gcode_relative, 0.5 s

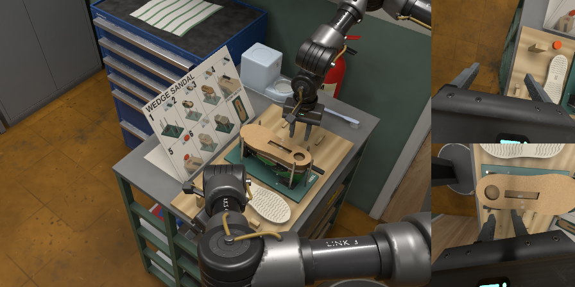R 486 -124 198, -4 0 -100, 98 19 -4, 34. L 579 272 167, 39 -4 -92, -11 -99 0, 98. Base. Camera 251 726 1096, 36 -56 -74, -85 -53 0

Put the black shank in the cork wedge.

T1 G91 G1 X-32.8 Y-19.9 Z-0.4 A3.4 B2.6 C-47.0 S34.2
